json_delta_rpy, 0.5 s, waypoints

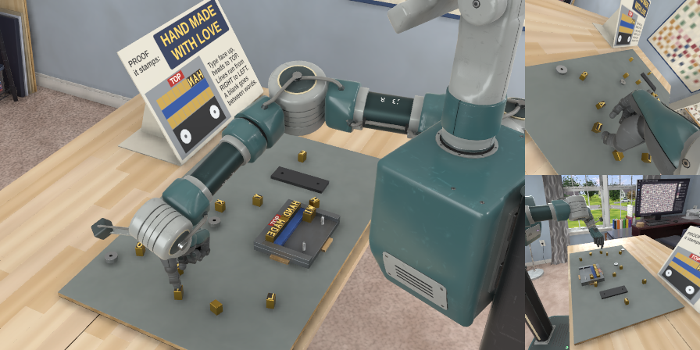R 427 225 74, 0 -2 -100, 62 -78 2, 16, tips 15 25 125, 15 69 126, 6 44 74, -10 40 66, -21 39 60. Camera -283 707 885, 59 -57 -58, -70 -72 0

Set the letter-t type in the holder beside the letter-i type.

{"arm": {"position": {"x": 2.0, "y": 10.4, "z": -8.6}, "rotation": {"roll": 0.3, "pitch": -0.3, "yaw": 5.0}, "thumb": {"thumb_x": 0.1, "thumb_y": 0.0, "thumb_z": 0.0}, "index": {"index_x": -0.1, "index_y": -0.7, "index_z": 0.0}, "middle": {"middle_x": -0.1, "middle_y": -0.7, "middle_z": -0.7}, "ring": {"ring_x": 0.0, "ring_y": 0.1, "ring_z": -0.1}, "little": {"little_x": -0.2, "little_y": 0.4, "little_z": -0.2}}}
